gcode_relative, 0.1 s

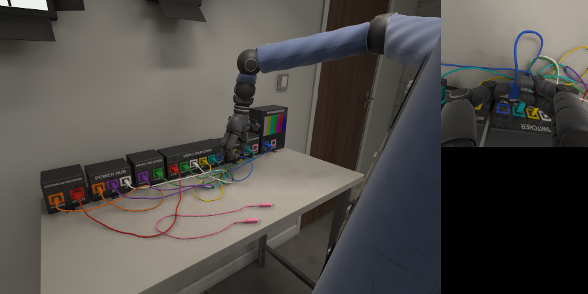R 771 -314 76, 7 11 -99, -26 96 9, 11, tips 0 -18 159, 15 11 159, -15 18 160. Base. Camera 82 250 423, 77 -55 -33, -58 -81 0

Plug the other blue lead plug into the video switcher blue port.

G91 G1 X11.6 Y0.5 Z-8.8 A0.3 B0.3 C-3.7 S0.0
